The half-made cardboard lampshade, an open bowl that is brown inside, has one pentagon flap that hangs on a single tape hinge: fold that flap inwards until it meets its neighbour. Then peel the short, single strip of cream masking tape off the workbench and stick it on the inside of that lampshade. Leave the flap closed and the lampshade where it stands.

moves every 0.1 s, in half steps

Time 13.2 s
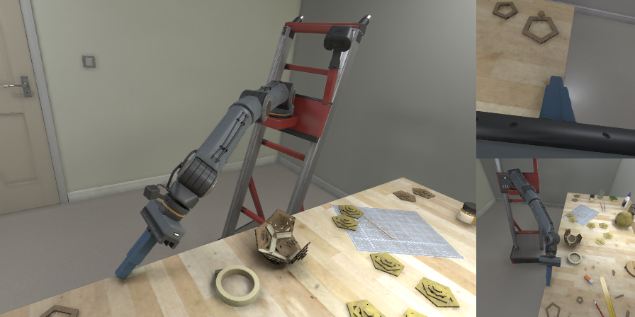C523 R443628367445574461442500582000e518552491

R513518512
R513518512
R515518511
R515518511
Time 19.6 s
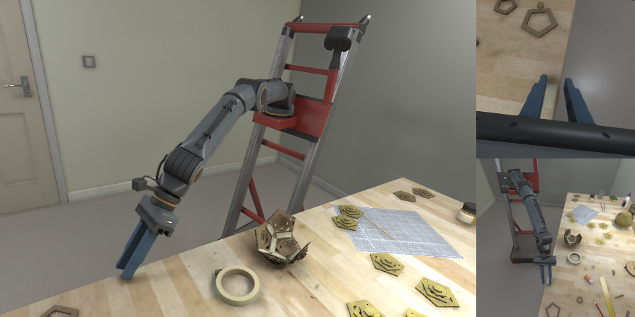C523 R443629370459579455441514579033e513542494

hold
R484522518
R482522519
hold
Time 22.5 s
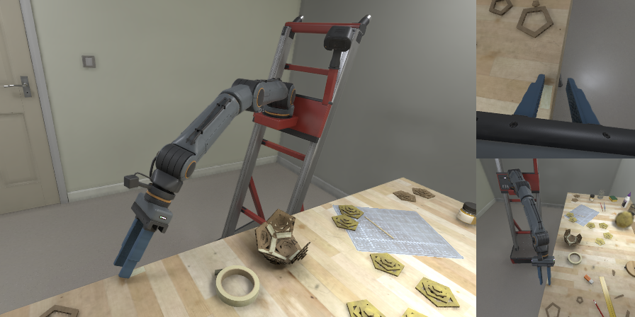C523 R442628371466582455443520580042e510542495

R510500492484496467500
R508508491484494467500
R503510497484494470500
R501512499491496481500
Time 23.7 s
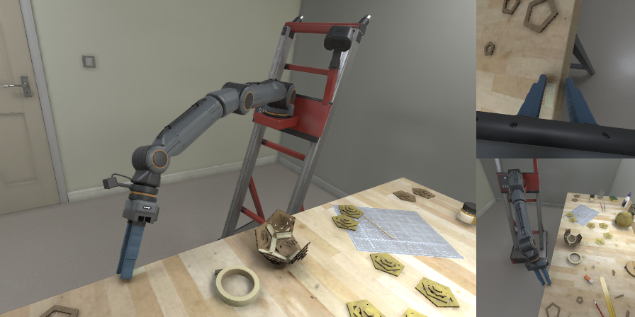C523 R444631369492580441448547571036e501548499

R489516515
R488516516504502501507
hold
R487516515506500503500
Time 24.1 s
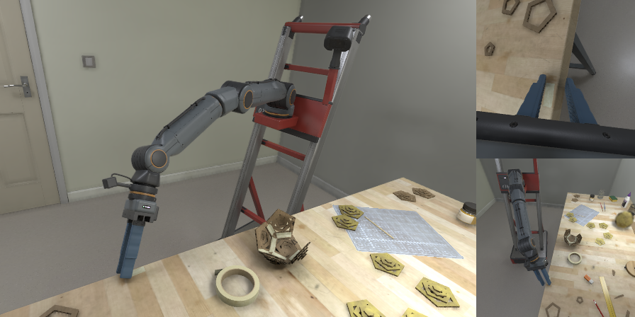C523 R443631370492580440448548571037e501546500

hold
R488514513
hold
R498516509
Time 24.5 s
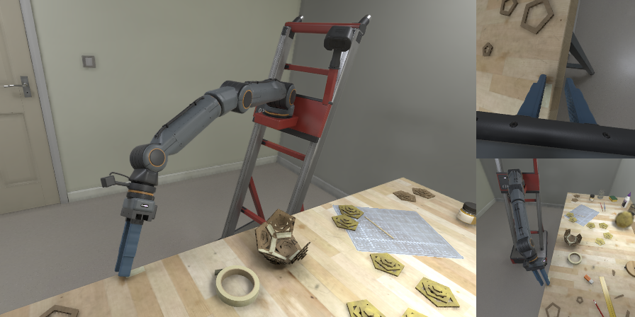C523 R442631371492580441448547571036e500546500

R498516509
R496516510
hold
hold
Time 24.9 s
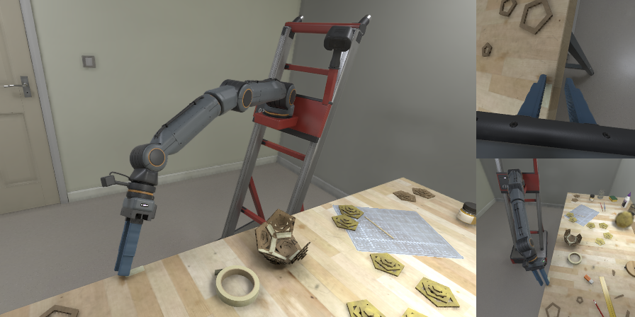C523 R442631371492580441448547571036e500545500

hold
R498516509
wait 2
R498516509
R496516510
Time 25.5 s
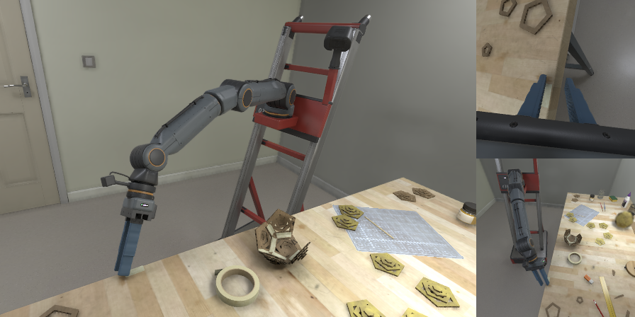C523 R442631372492580441448547571036e500545500

hold
R495516512
R495516512
R496516513
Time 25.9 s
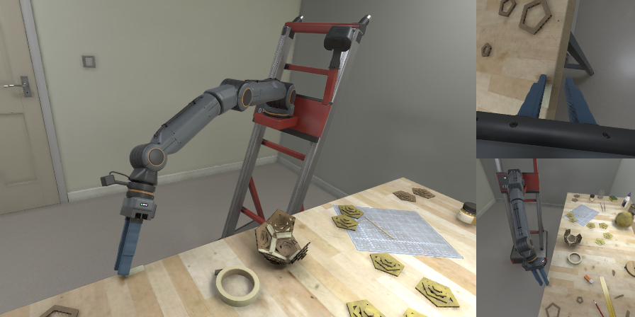C523 R441631372492580441448547571036e500545500

R496516513
R496516510
R498516509
hold
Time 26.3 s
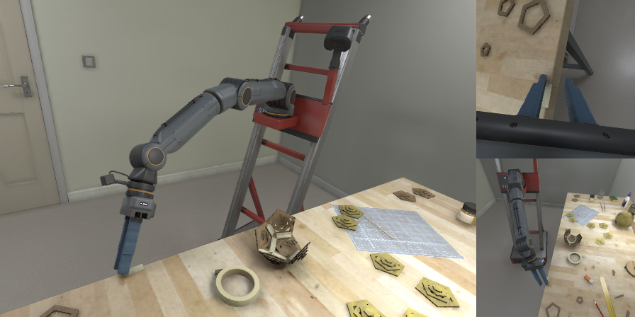C523 R441631373492580441448547571035e500544501

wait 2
R498516509
hold
R499508504
R501502501
R503494500
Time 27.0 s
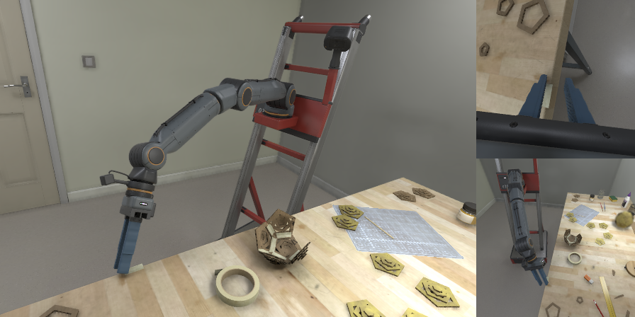C523 R441631373491581442448546572033e500544500

R503490500
R504490501497498494500
R506498503492498488495
R510500504488496481500
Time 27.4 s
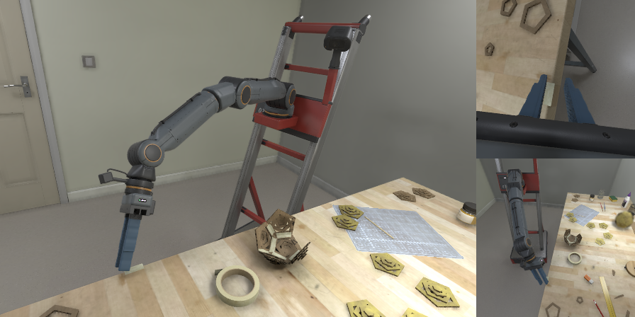C523 R442630373497579439450551570033e499543501

R514502505485492475492
R514500505482490473500
R514500505480490471500
R514500505480492471496
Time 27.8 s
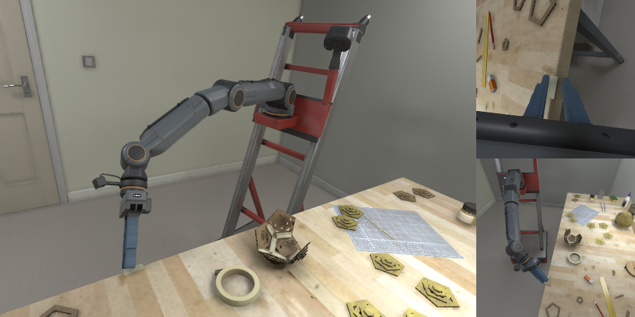C523 R445630374514571431457567560025e493547505

R513498504483492474495
R510500504486494479500
R507498504489496485500
hold
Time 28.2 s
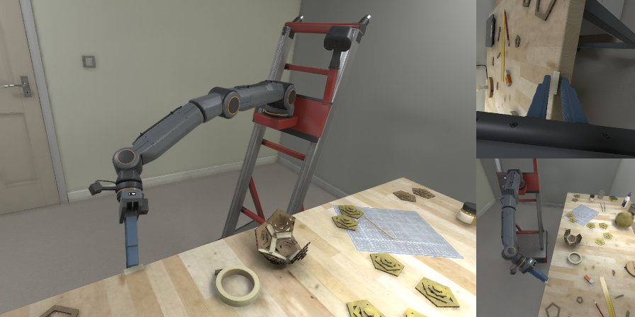C523 R447629375528560425466579550020e490554507

hold
hold
R501504499500500497492
R503506497500500497480
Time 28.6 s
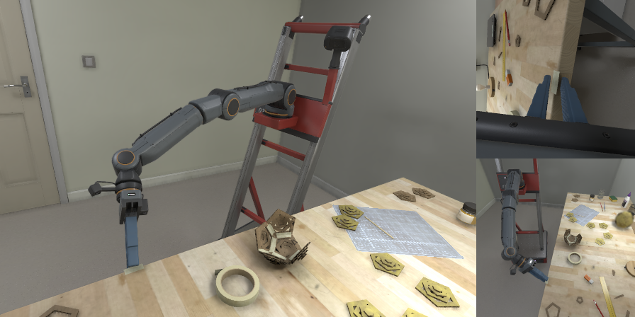C523 R448630375529559425467580550020e489556507

hold
hold
hold
hold
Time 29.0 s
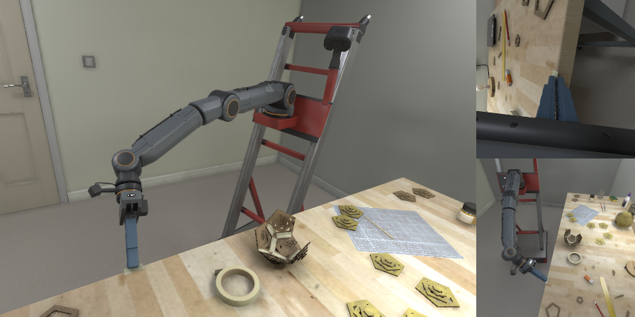C523 R448630375529559425468580550002e489557507

R500498500
R500502500
hold
hold
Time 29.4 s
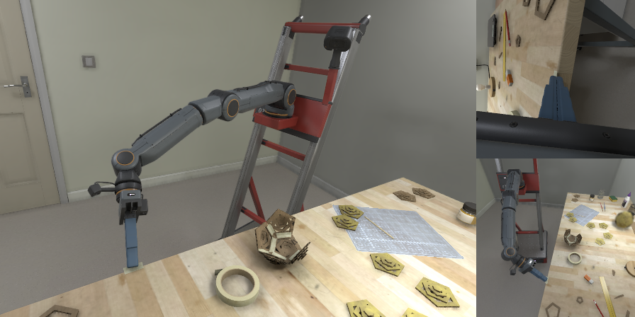C523 R447630375529559425467580550000e489557507

R503482506
R508458512
R514432518501498501500
R525426520504496501500
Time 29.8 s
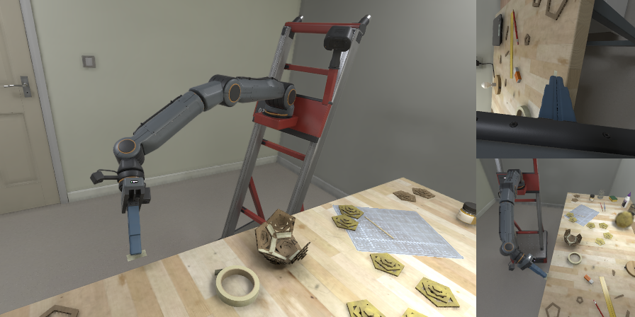C523 R450620378529559425467580550000e490543508

R549430520510494504500
R572444519519490506500
R591464516524484509500
R603480512527482509500
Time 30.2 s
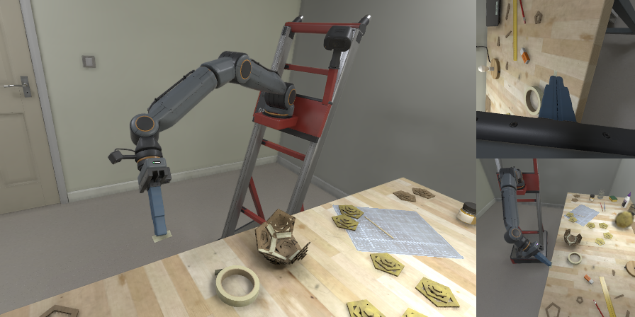C523 R466609381532570437458571557000e497522508

R607486511529482510500
R605486512529482510500
R604486514530480509500
R605486512530480509500
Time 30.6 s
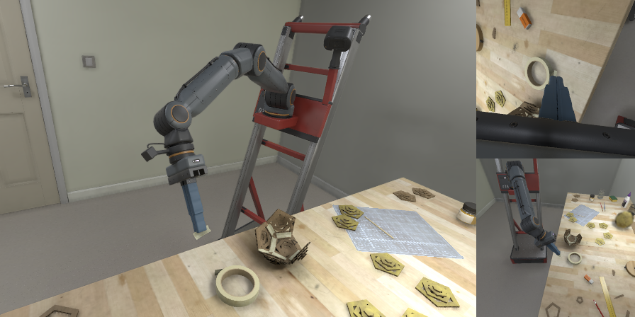C523 R490606384533584458445554564000e510514504

R605484512529482510500
R604484514529482510500
R603484512527482509500
R604486514529482507500
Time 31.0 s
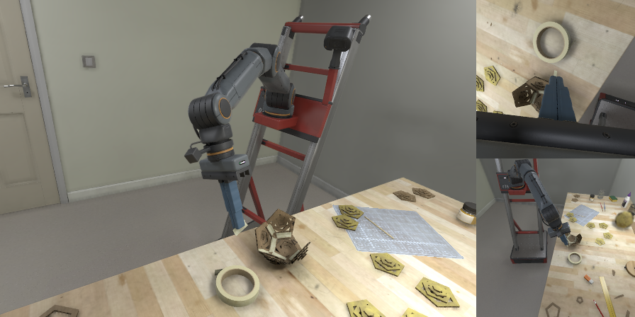C523 R512603387531593481433535565000e522513499

R604486514529482507500
R601494514527482509500
R593514520523484507500
R579536523519488506500
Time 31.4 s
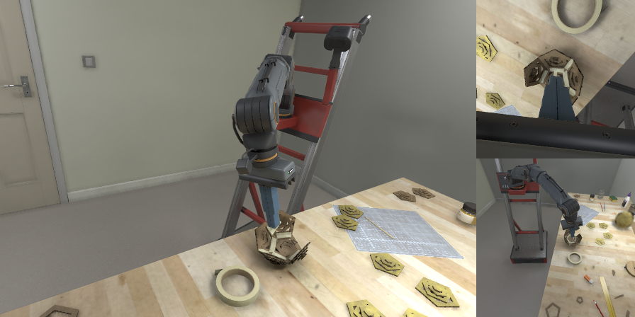C523 R531602390526597500424520562000e534520492

R555556523511494502500
R536566522504498501500
R521558519
R515542513
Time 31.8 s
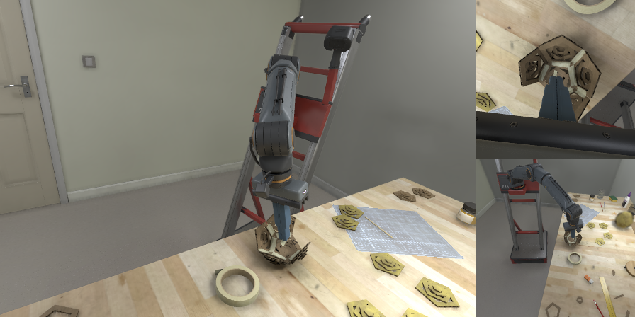C523 R541616395524597506422515561000e539521491

R505524507
hold
hold
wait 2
R505516507501498499500
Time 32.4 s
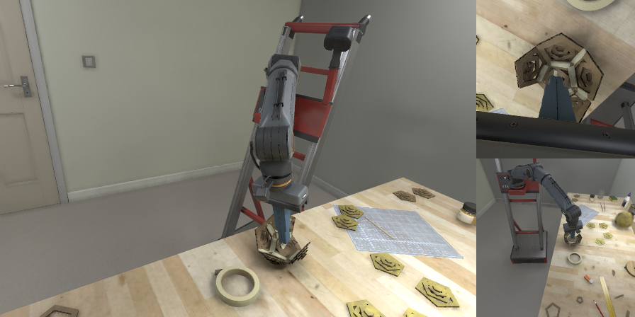C523 R541618396524597506422515561000e540520491

R509532511
R508532510
R505520507
R502512504
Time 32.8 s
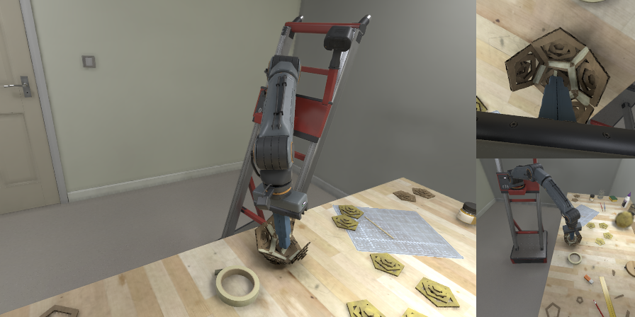C523 R543624397525597507422516560000e540521491

R501504501
hold
hold
R500500500500500500510
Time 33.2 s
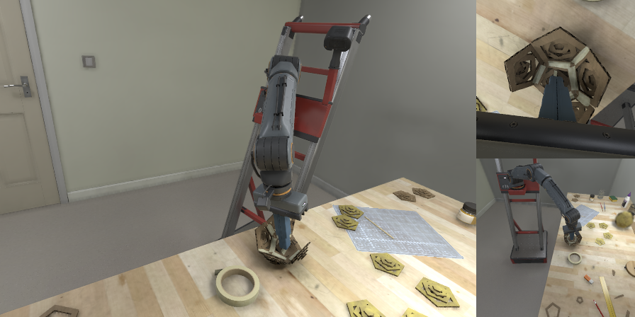C523 R543625398525597507422516560000e540521491

R500500500500500500509
hold
hold
hold
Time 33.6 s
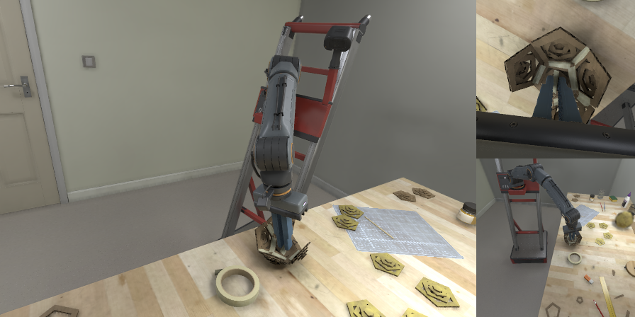C523 R543625398525597507422516560008e540521491

hold
R499498501
R496494502
R493492499500500503500
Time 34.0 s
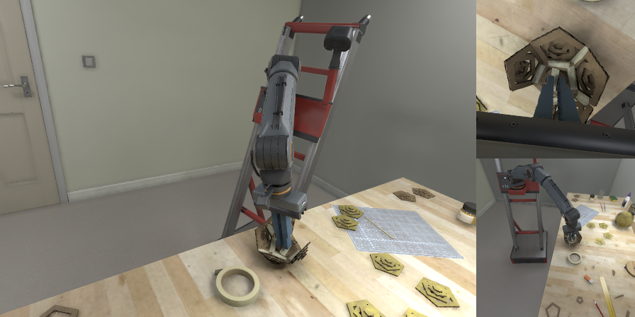C523 R542624398524597507422515561008e540520491

R493492496499500504500
R494496495498498511500
R492502490495496523500
R495508487494494527500
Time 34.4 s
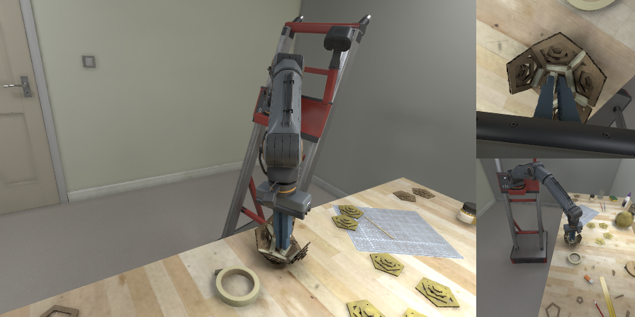C523 R541624396513599505419507559008e542519491

R497514489494494527500
R498516493495494520500
R501514499
R499512501500500503500
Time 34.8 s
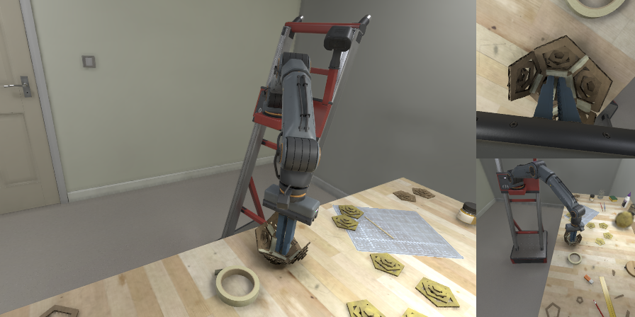C523 R540627395501600503417500556008e547518491

R500510503
R501506501
hold
hold
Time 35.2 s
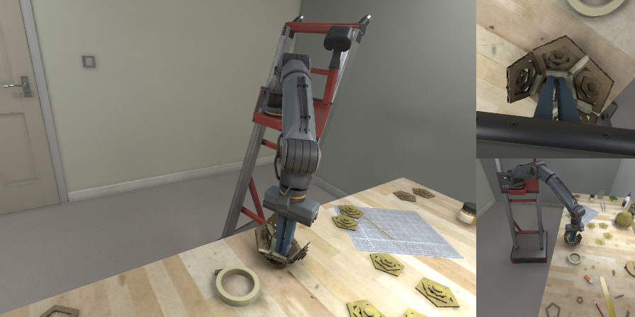C523 R540628395501600503417499556008e547518491

R499496499497500500500
R500488497496498502500
R501486496494498503500
R504492496493500505492
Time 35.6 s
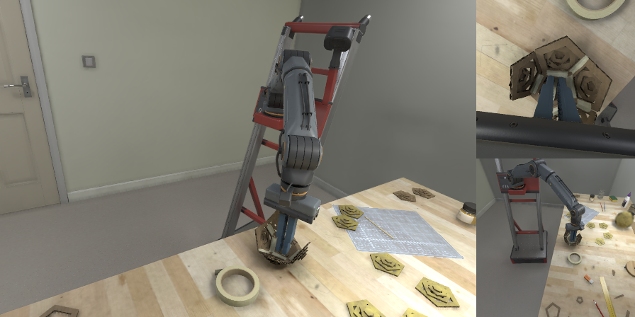C523 R541626394499600500417500555008e548516492

R503498497
R503504500
R501506501
R503508503
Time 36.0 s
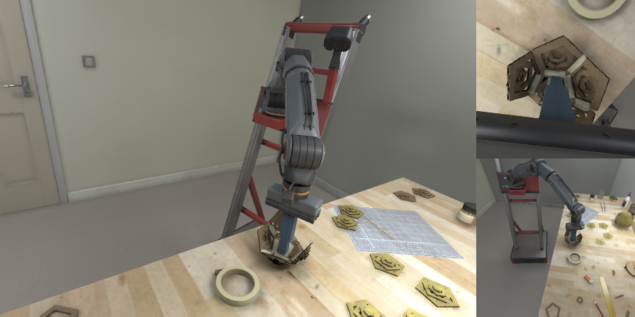C523 R541626394498600498417499556000e549514492

R503510503
R501510501
R500510500
R499510501
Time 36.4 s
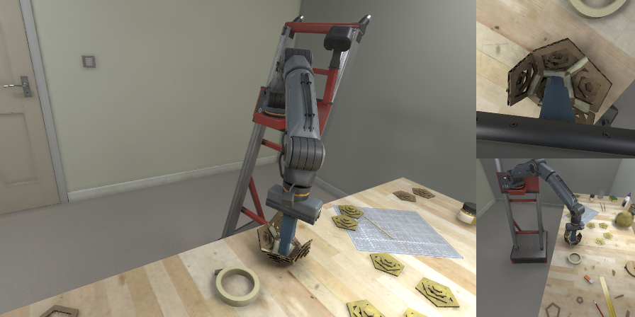C523 R542627394498600498417499556000e549515492

R499510501
hold
hold
hold
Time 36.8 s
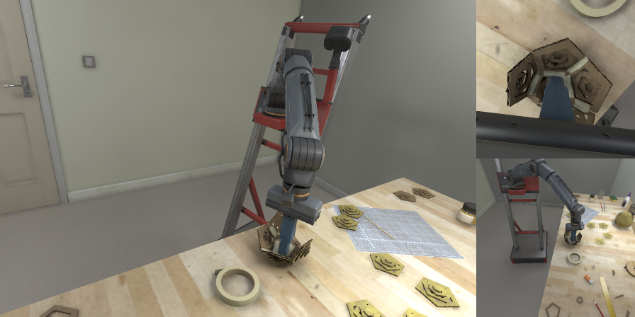C523 R542627395498600498417500556000e549515492

hold
hold
hold
hold
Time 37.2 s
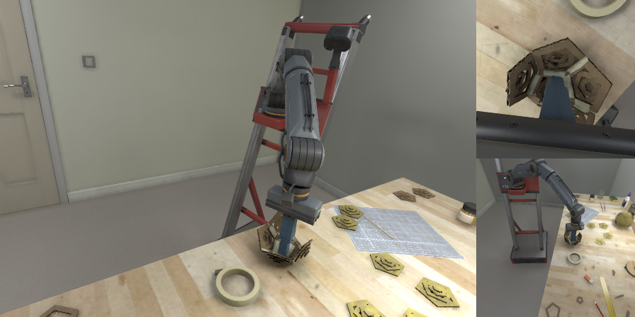C523 R542627395498600498417500556000e549515492

hold
hold
hold
hold
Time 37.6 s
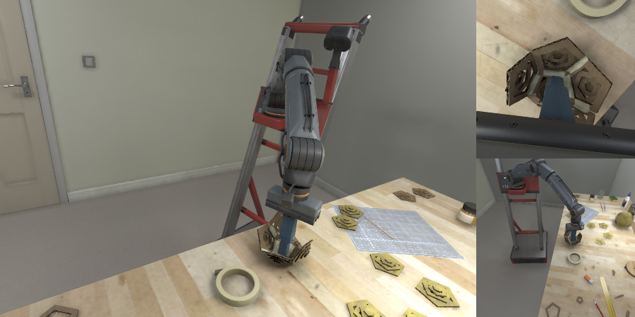C523 R542627394498600498417500556000e549515492

hold
hold
R500504500
R500502500
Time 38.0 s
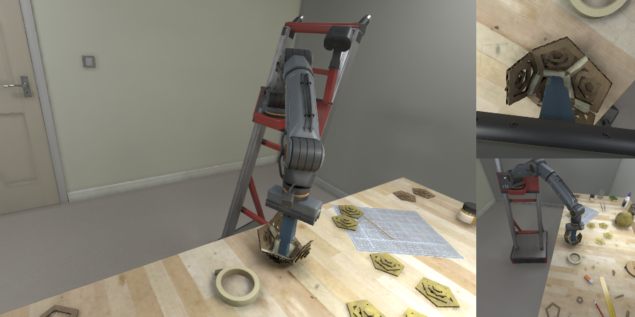C523 R542627394498600498417500556000e549515492

R500500500
R499498501
hold
R500496500
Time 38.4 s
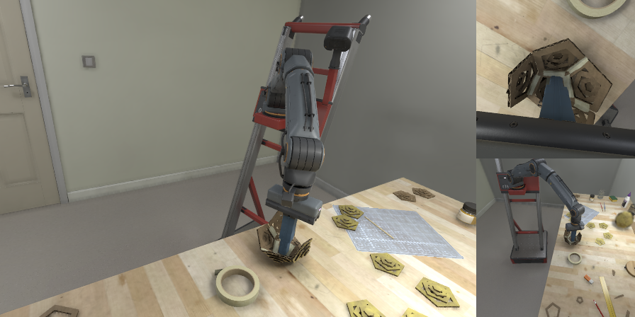C523 R541627395498600498417499556000e549515492

R500496500
R500492500
R499480499
R497464497499500499510
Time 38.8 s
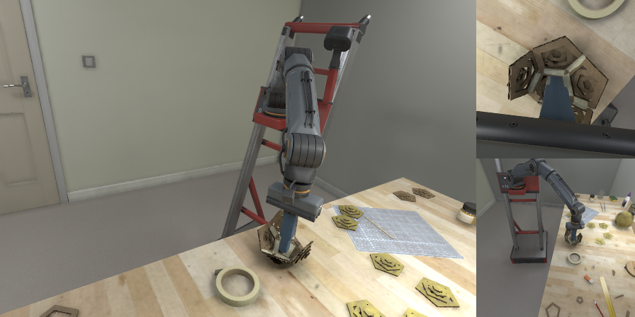C523 R541624394498600498417500556000e549514493

R494440497
R493422496500500500522
R493408496
R493406502497500500540
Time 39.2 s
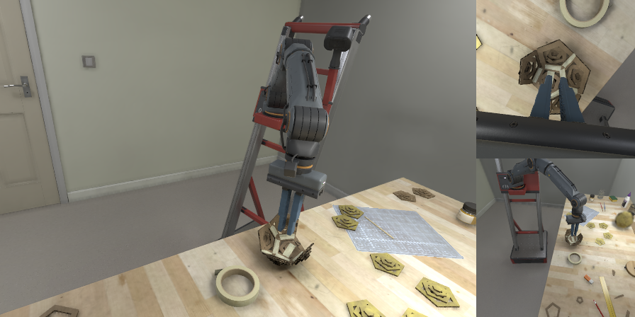C523 R540606394499600497417500556025e548507496

R495408517490500502534
R499414534485500502540
R502426548477500501529
R503444557475500501521
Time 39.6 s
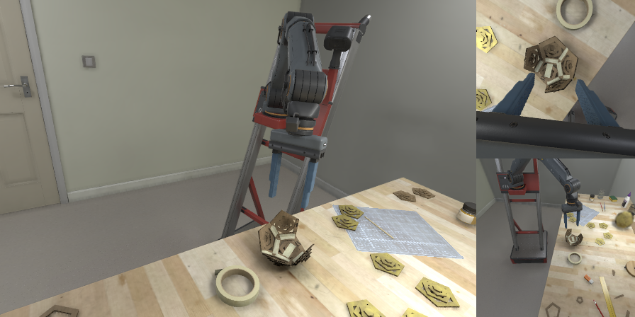C523 R540589402497598483417508555087e549486510

R502460551479500502500
R502474534486500501500
R501488517494500500500
R500496506
